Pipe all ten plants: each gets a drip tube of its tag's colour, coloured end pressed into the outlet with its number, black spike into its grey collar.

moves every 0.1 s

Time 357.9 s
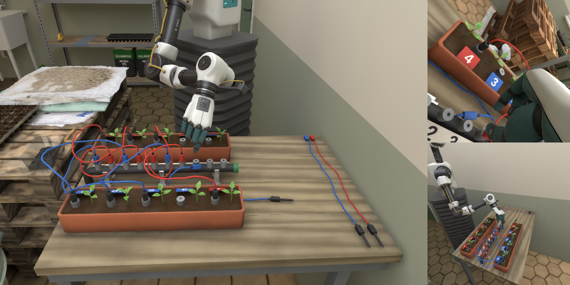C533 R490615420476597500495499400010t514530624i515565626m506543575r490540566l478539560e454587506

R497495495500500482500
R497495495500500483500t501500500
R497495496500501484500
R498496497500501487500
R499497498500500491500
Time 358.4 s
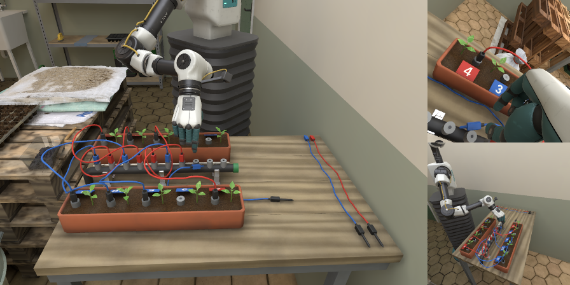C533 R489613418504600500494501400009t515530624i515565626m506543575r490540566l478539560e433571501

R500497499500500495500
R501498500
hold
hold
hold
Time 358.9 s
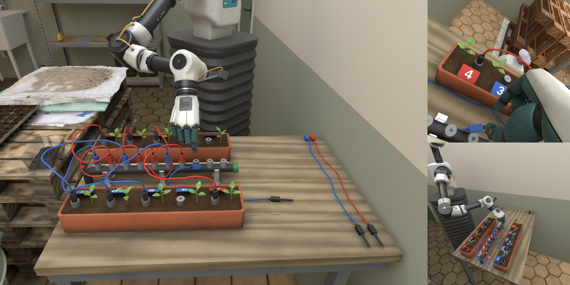C533 R489613417509600500494501400009t515530624i515565626m506543575r490540566l478539560e429567500

hold
hold
R502499500
hold
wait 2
R501500500501497499500t500498500i500502500
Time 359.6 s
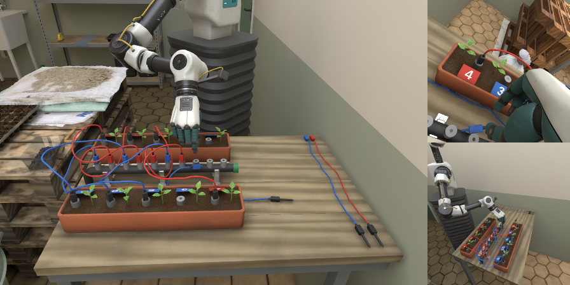C533 R490613417509600500494501400009t515530624i515565626m506543575r490540566l478539560e430568500

R501500499502494499500
R500502498505490498500
R500503497507486498500
R499503497508484497500
R500502497508483497500
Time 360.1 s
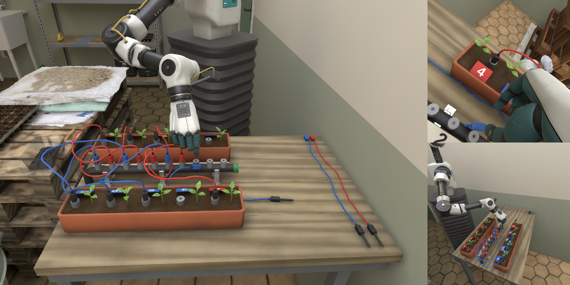C533 R489615416511598513516512402012t515528624i516566626m506544575r490540566l478539560e426560496

R500503497508483496500
R501503496508483496500
R500503496508483497500
R501503497508483497500
R501503497508483497500
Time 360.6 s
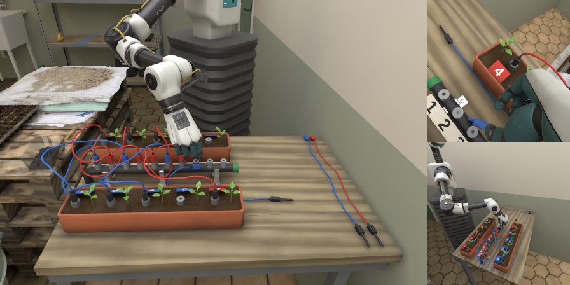C533 R489617415510595531546523414012t515528624i516566626m506544575r490540566l478539560e431559491

R501503497508483497500
R500504498508482497500
R500504498508482496500
R501504498508483497500
R502505498507485497500
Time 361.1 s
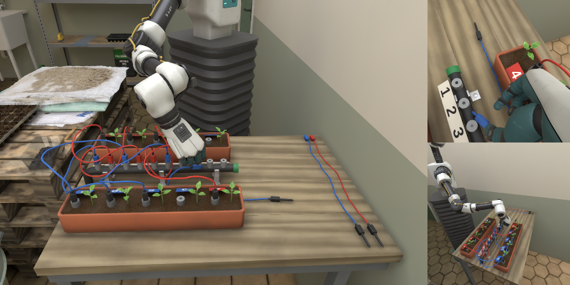C533 R489620413504588547570531436012t515528624i516566626m506544575r490540566l478539560e446564484

R502508499506488498500
R501511500504491499500
R500510502
R500507502
R499503502
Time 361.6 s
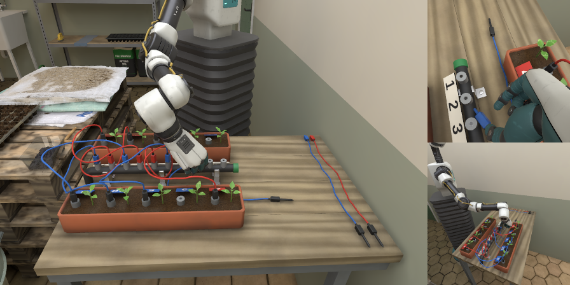C533 R489625413500586552577533445012t515528624i516566626m506544575r490540566l478539560e459564479

hold
hold
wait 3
R500497503
hold
hold
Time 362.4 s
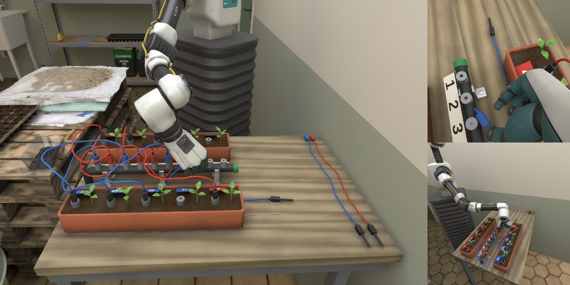C533 R489625413500586551577533445012t515528624i516566626m506544575r490540566l478539560e459565479

hold
R499501503499501499500
R498503506498501497500
R497507509497502497500
R498508510497503496500
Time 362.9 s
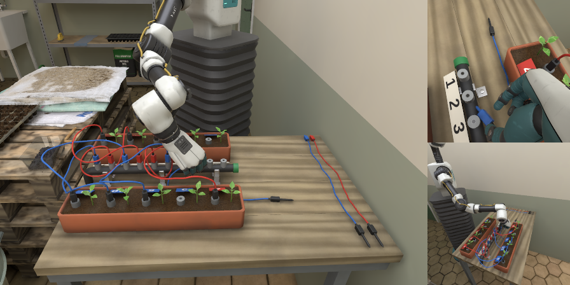C533 R488628415504587549577528443012t515528624i516566626m506544575r490540566l478539560e454566481

R500508509
R501506507
R502505505
R501504504
hold
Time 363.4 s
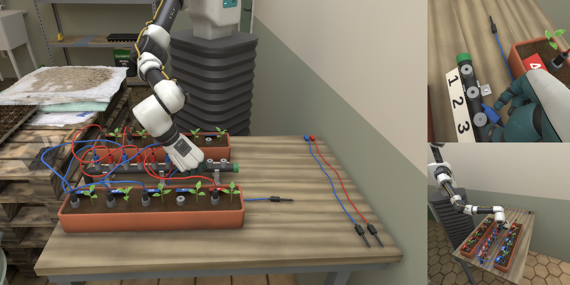C533 R489631417507587548577526441012t515528624i516566626m506544575r490540566l478539560e451567484

hold
hold
Rt500505500i500494500
hold
Rt500505500i500493500
Rt500505500i501493500
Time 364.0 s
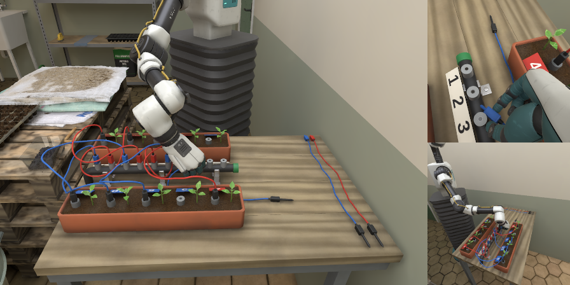C533 R489631417507587548577526441006t515532625i515561627m506544575r490540566l478539560e451567484

Rt500501500i500496499
Rt501512496i502484494m500500498r500500499l501500499
Rt503524490i505473487m500500497r500500497l501500497
Rt504533484i507466482
Rt504531485m500500497r500500497
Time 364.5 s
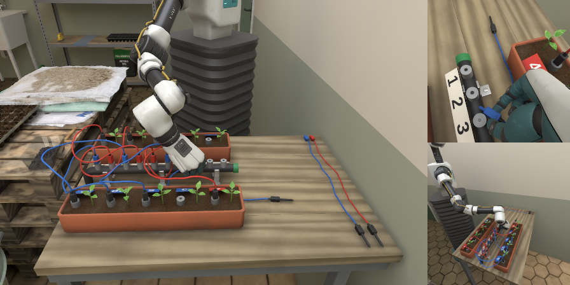C533 R489631417507587548577526441000t516536623i516559626m506544572r490540563l479539557e451567484

Rt503530486i507466482m500500497r500500497l500500498
Rt503529487m500500497l500500498
R499497503m500500497r500500497l500500498
R499495502500500500500m500500497r500500497l501501498
R499490502
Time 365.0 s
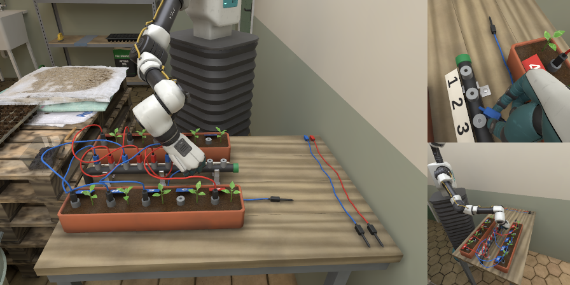C533 R489631417507588548577526441000t515536623i516559626m506544568r491540559l479540554e451567484

R499485501m500500497r499501498l500501498
R499479500
R500476500
R500478500t505529486m500500497r500501499l500501498
R501484500
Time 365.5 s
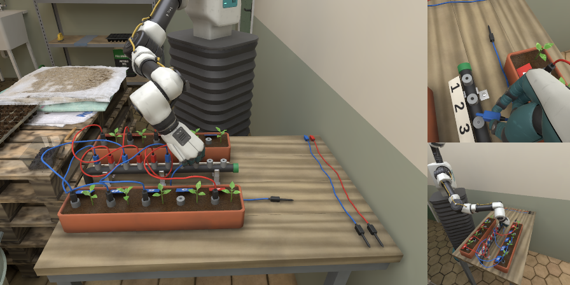C533 R488622416507588548577526441000t512536623i516557626m506544564r490541557l478541552e447564483

R500490501
R501495501t508529486m500501499r500501499
hold
hold
Rt510529487
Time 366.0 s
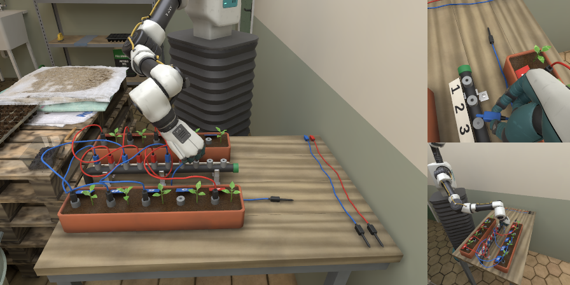C533 R489620416507587548577526441000t511537623i516557626m506545563r490542556l478542551e446563483

hold
hold
hold
hold
R500497502498501502500t510529486i506468483
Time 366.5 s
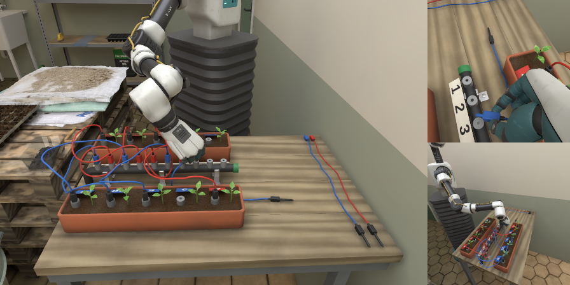C533 R489620416507588548577526441000t513536623i516557626m506545562r490542556l478542551e446563483

R501496503496503504500
R501494504494506508500
R501493505492508511500
R502492505491508512500
R503492505490509513500
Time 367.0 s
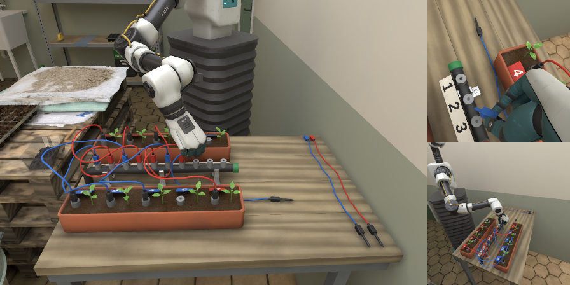C533 R489618417496593536564530429000t520536623i516557625m506545562r490542556l478542551e439563488

R503492505490509513500t501529486
R503493506490509513500
R503493505490509513500
R503492505490509513500
R503492505490509514500t499529487
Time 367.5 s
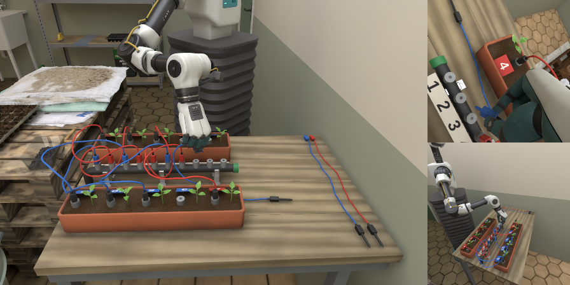C533 R489615419479596520545528415000t521536623i516557625m506545562r490542556l478542551e439569493

R503493505490509514500
R503495504490509514500
R503496504490509514500t499529486
R503498504490510513500
R503500504490510514500
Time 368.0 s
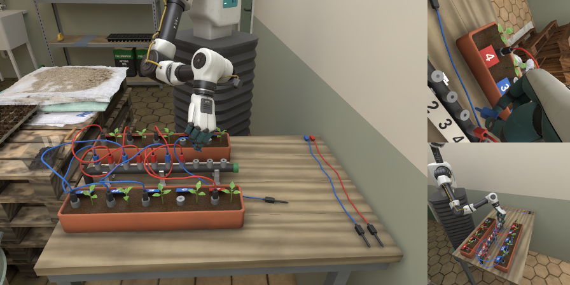C533 R490613420460591509523519405000t519536624i516557626m506545562r490542556l478542551e455583500

R503501504490509514500
R503502505490509514500
R502502504490509514500
R502503504490509514500
R502502504490509514500t500529487i507467482
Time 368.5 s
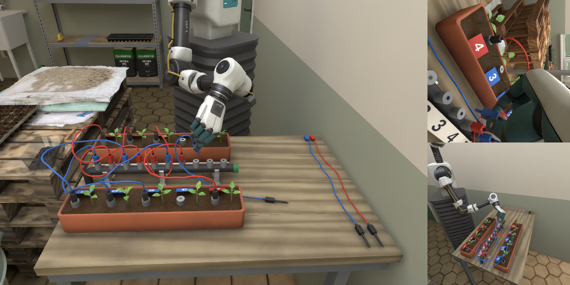C533 R490615422440580502504506400000t517536623i516557626m506545562r490542556l478542551e473591508

R502503504490509514500
R502502503490509514500
R502503503490509514500
R502504504490509513500t506530486
R502505504491507511500
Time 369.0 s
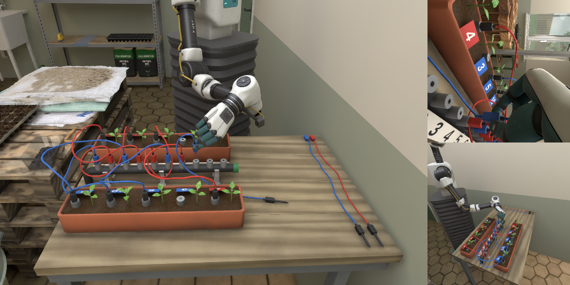C533 R491617423423564501489487401000t512536623i516557625m506545562r490542556l478542551e485593512

R502508503494505508500
R501510502497503504500
R500508501
R500506501
Rt509530486i507469483
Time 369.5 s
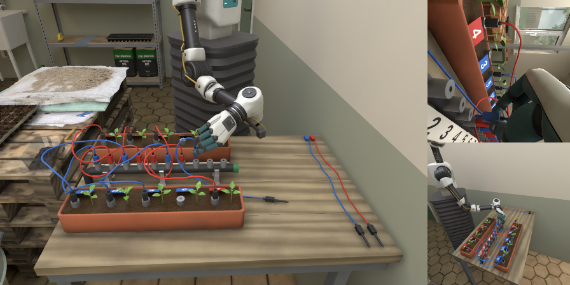C533 R491621423420560501486483403000t512536623i516557625m506545562r490542556l478542551e488593513

hold
R500498501
hold
hold
hold
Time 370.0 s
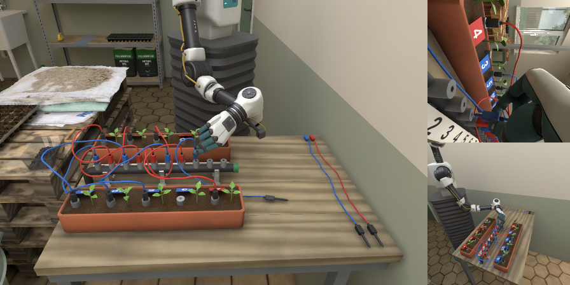C533 R491621423420560501486483403000t513536624i516557625m506545562r490542556l478542551e488593513

hold
hold
hold
R501499501501500502500
R502501500502500503500
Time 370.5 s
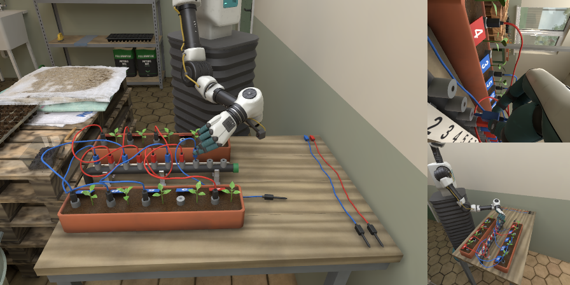C533 R491621423419559501486483402000t514536624i516557625m506545562r490542556l478542551e488593512

R502503500502500503500
R501503501
R500502501t509530485
hold
hold
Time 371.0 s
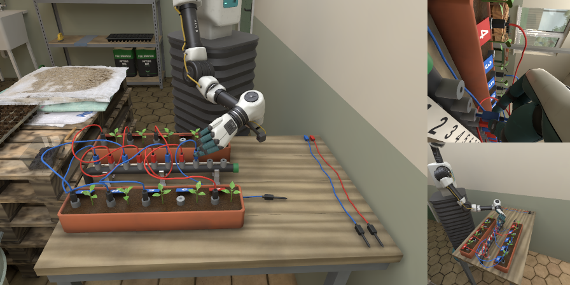C533 R491623423418557502486484402000t514536623i516557625m506545562r490542556l478542551e490593512

hold
R500502502500497500500
R500504503500494500500
R500506504500492500500
R499508504500491500500
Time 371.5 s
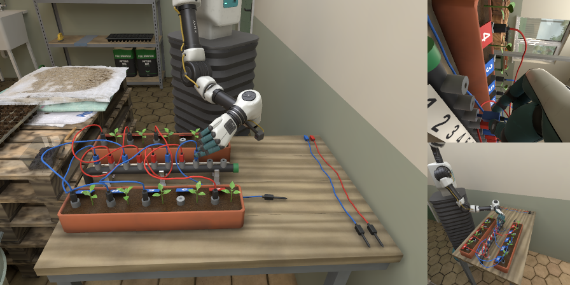C533 R491624423418557495495484401000t513536623i516557625m506545562r490542556l478542551e487594514

R499509504500491500500
R498508504501492500500
R498507503501495499500
hold
R499506502t511529486
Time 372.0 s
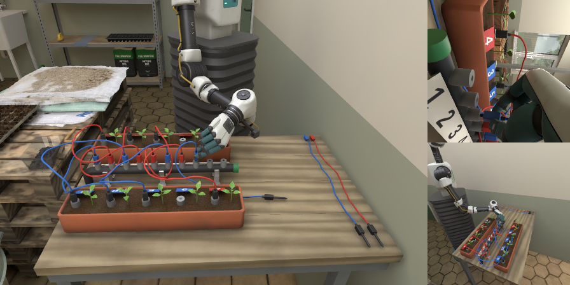C533 R491625424419557487504483401000t513536623i516557626m506545562r490542556l478542551e483596518

hold
R499505502
R499500502500500500500
R500496501
R500495501
hold
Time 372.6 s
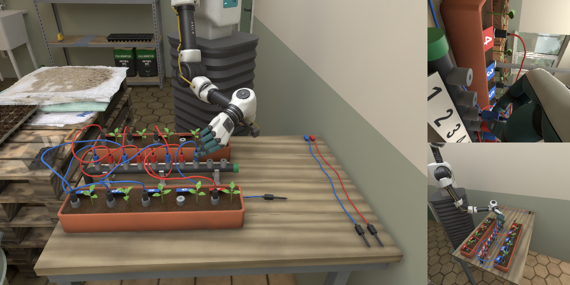C533 R491624424419557487504484401000t515536623i516557625m506545562r490542556l478542551e483596518

R501496501499500501500
hold
R501497500
hold
Rt506523491i505476489
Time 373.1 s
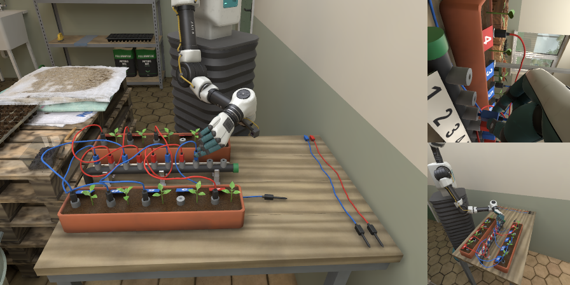C533 R491624424419557487504483401000t516536623i516557625m506545562r490542556l478542551e483596519

R500497501500500499500t502508498i501492497
R499498501501499496500t500499500i500501500
R498497501503498489500t500497500i499503500
R497496502505496482500t500497500i499504500
R496496501506495476500i500503500
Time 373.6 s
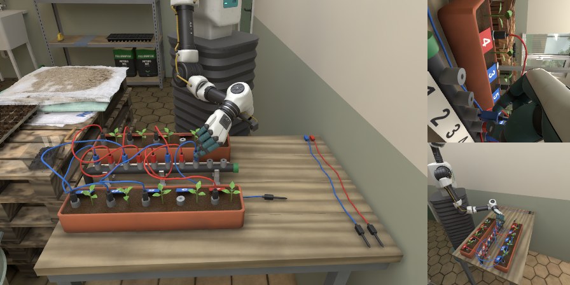C533 R491623424428568488505487401005t516532624i515560626m506545563r490542556l478542551e478596519

R495495500507494473500
R495493500507493471500m500498503r500500503l500499503
R495491500508493470500m500499504r500499504
R495490500508493471500m500499508r500499503
R496490500508494472500r500497504l501499505
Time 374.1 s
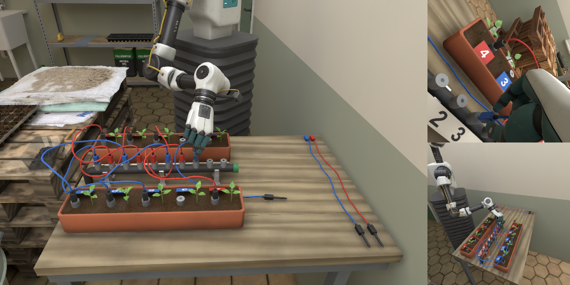C533 R489621423472596492512496401007t516531624i516562626m506544567r490542560l478541553e449588512

R497492500507495476500m500500505r500498503
R498494500506496480500r500498503
R500496501504498488500m500500502r500500502l500500502
Rm500500502r500500502
R502499500500500499500t499500501m500500502l500500501
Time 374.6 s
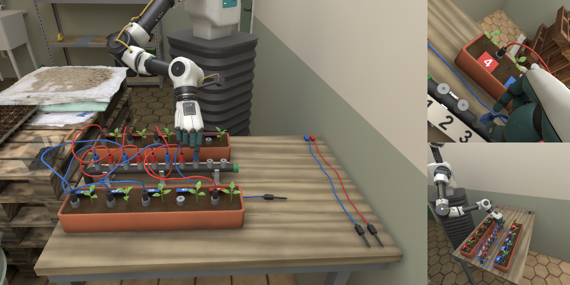C533 R489619424499600500518500402007t516531624i516562626m506544573r490539564l479540558e427568504

R501499500r500500502
Rm500500501r500501501l500499501
Rt500506500i500494500r500501501
R500499501500504500500
R501498501500508500500t500503499i500497499
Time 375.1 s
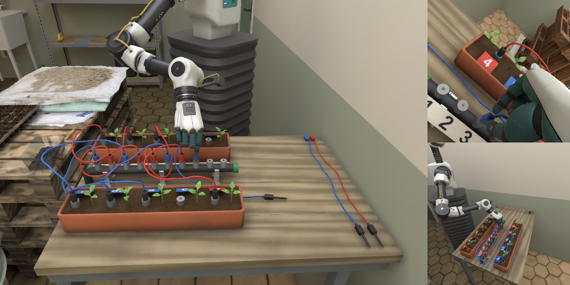C533 R489619424500600500516500401001t515535625i516558626m506544574r490540566l478539560e427568505

R501498501500508500500t501511497i502489497m500500499r500500499l501500499
R501498501500507501500t500501500i500498500m500500501r500500501l501500500
Rt501511496i502489496m500500499r500500499l500501499
R501500501t502522491i504478490m500500497r500500497l500500498
R501502501t503524489i505476488
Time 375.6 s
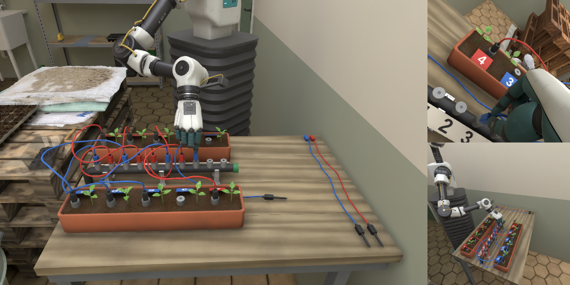C533 R489619424499600500506500400000t516539624i516554625m506544573r490540564l479539558e430573506

R501503501t502521492i504479491m500500497r500500497l501500497
R500505501500500500500t501518493i503481492m500500497r500500497
R500508501t501516494i503484493m500500497l501501498
R500511501t500512496i501487495m500500497r500500497l500500498
R499514502t499509497i499491496m500500497l500500498
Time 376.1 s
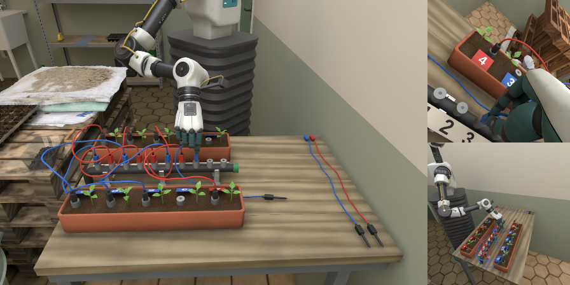C533 R489620424500600498507498400000t516539624i517554625m506544568r491540560l479540555e431574507

R498517502t500507498i501492497m500500497r500501497l500500498
R497519503t500503499i501496499m500500497l500501498
R496520504t500505498i501493498m500501499r499502499l500501499
R496521504t501511497i502488496l500501500
Rt501518493i503481492l500501500
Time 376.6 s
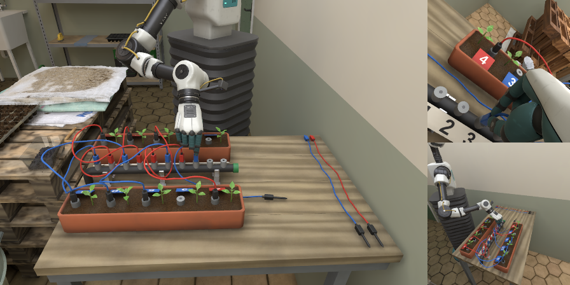C533 R489622423500600497507497400000t516539624i516554625m507545565r490542558l479540553e432575508

Rt502522491i504478490m500500499r500501499l500501499
Rm500500498
Rt500520492i501480491
Rt500519492
R498516504t501512495i502487494m500500502r500500501l501499501
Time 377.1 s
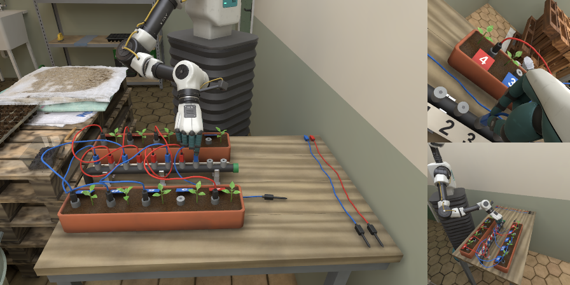C533 R489622423500600497507497400000t516539624i517554625m507545563r490542557l478541552e432576508

R498514504t500500499i500500499m500497504r500500504l501499504
R498511503502501500500t499492501i498509501m500499506r500498508l501498507
R499507503501500500500t499490502i498510501
R499500502500500501500t499489502i498512502m500500504l500499504
R499493501t500495500i498513502m500500502r500500502
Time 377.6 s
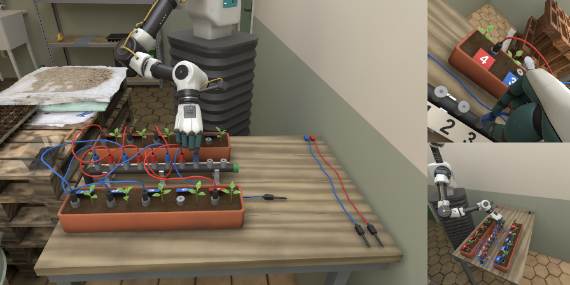C533 R489622424500600497507497400007t515530625i516560625m507543570r490541565l479539559e431575508

R501482500499500501500t500499500i498508501m500500502
R503474500499501501500i499500500m500500502r500500501
R507470499498503500500t500501500i500497500
R513469496498505497500m499500502
R522476492499506493500
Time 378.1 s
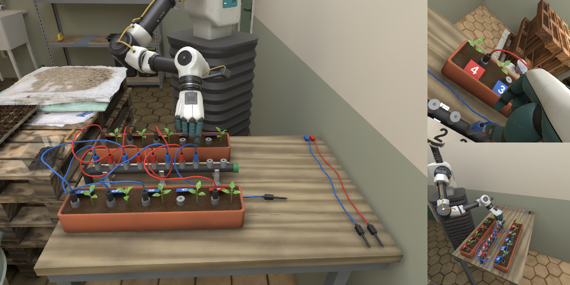C533 R491610423501600495503495400010t515530624i515565626m507543573r490541566l479539559e429570503

R531484488499506489500m500501502
R539492484499506486500i500499500
R544497482498506485500
R546500482498506485500
R546501482498506486500
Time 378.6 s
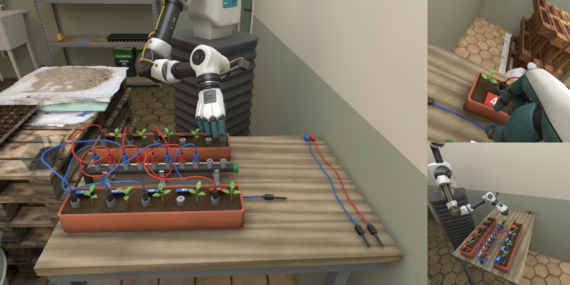C533 R511607414523597492491494401009t515530624i515564626m507544574r490541566l479539559e452584503

R545502482498506487500
R544505483498506487500
R539514485498507487500
R533524487498508488500
R523535491499508490500
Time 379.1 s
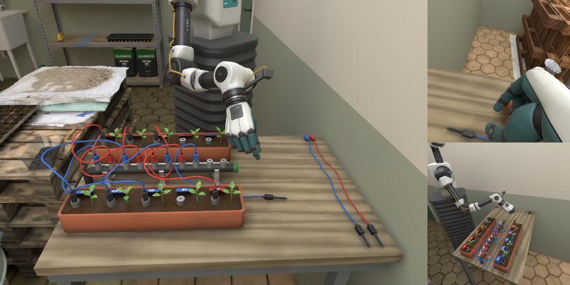C533 R533612405543589486478495403009t515530624i515564626m507544574r490541566l479539559e477590504

R513542496500507491500
R505545499501506493500
R501542501501505496500
R500534501500503498500
R500526501
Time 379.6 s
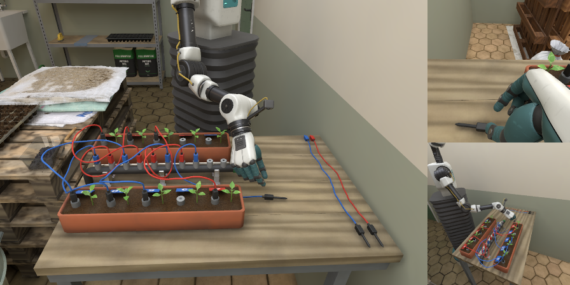C533 R537634404551584483468500405009t515530624i515564626m507544574r490541566l479539559e483591508

R499517501
R499510501
R500503501
hold
hold
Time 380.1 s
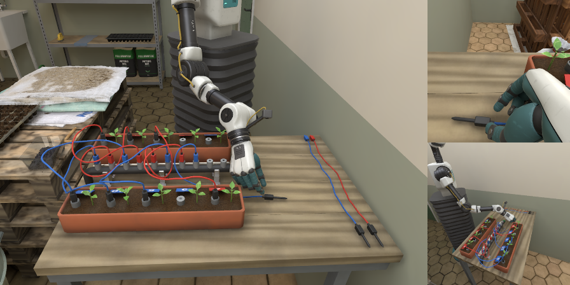C533 R537639404551584482468499405009t515530624i515564626m507544574r490541566l479539559e484591508

hold
R503503500500500499500
R506508500500500498500
R508512499500500497500
R509513498500500497500
R507511498
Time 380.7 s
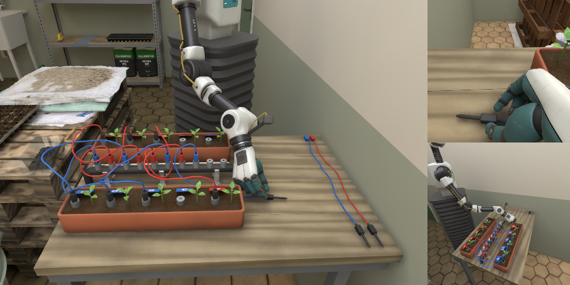C533 R540644403554582483468501405009t515530624i515564626m507544574r490541566l479539559e488590506

R505506499
R502502501
hold
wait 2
Rt500505500i501494500
hold
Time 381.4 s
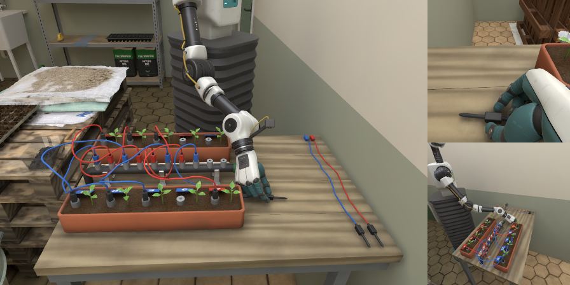C533 R542646402554582482468501405008t515531624i515563626m507544574r490541566l479539559e490590506

Ri501493500
Rt499505500i500493500
Rt500507498i501492497m500500499
Rt501519493i503480491m500500497r500500498l500500498
Rt503531485i506470483r500500497
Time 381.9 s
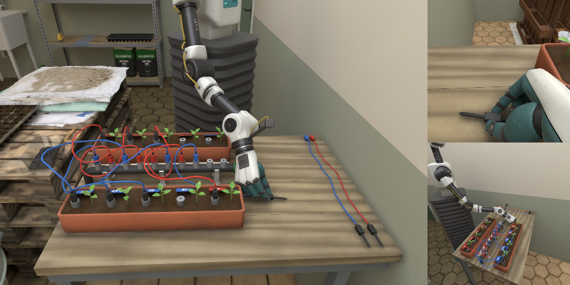C533 R541646402554582482468501405002t516534625i516557626m507544573r490541565l479539559e490590506

Rt503533484i506470483m500500497l501500497
Rt503534484i506469483m500500497r500500497
Rt503533484m500500497r500500497l501501497
Ri506469483m500500497
R500497500t502526489i504475488m500500497r500500497l500500498
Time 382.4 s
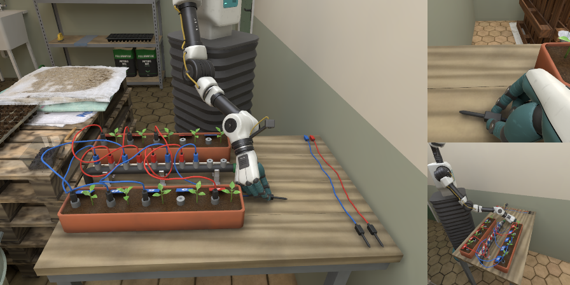C533 R542646402554582483468501405000t516535624i517556625m507544569r490540561l479540555e490590506

R501493500t501517494i503483493m500500497l500500498
R501487500t500515495i502485495m500500497r500501497l500500498
R501479501t501515495m500500497l500501498
R500471501i501484494m500500497
R500464501500499503500m500501498r499501498l500501499
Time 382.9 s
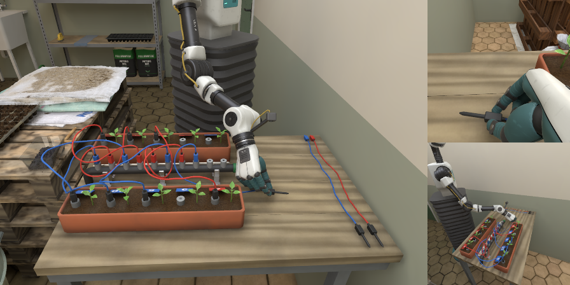C533 R542639402554582482468501405001t515535624i516557626m507544564r490541557l479540552e488590506

R500459501501498507500
R500454500501498512500
R500452499501498517500t503517494i503483493r500501499l500501499
R495453497501497521500t503521492i503479491
R488456495502497523500t503524490i504477489
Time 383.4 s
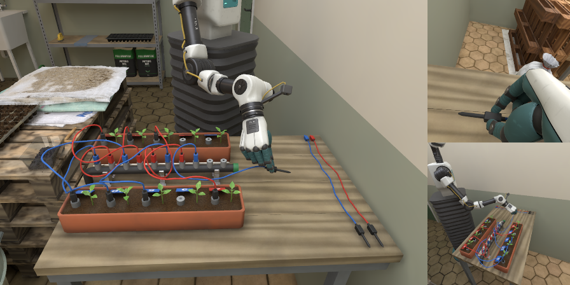C533 R540618401534593485472495404001t516535624i520557626m507545563r490542556l478542551e491587502

R478461492502498525500t503527488i501474486
R470464489502498526500t507529487i498471484
R464469488503498527500t510532485i504468482
R460472487503498527500t510529487i505471485
R458476486503498526500t507522491i503479491m500500499r500501500
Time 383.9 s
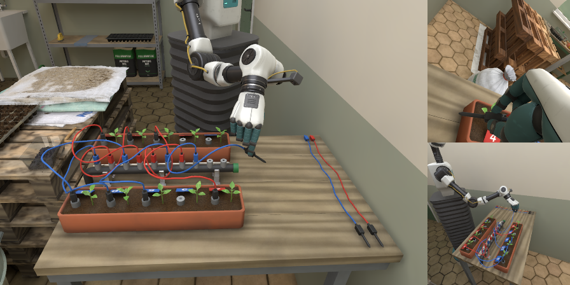C533 R523601395490599490480488403001t516535624i516556625m507545563r490543556l478542551e495579492

R457482486503499526500t504516495i502486495
R456487485504499526500t502519493i502482493
R456492485504499526500t502522492i501478490
R456495485503499526500t502525490i504475488
R458499486503500526500t502527488i506472486
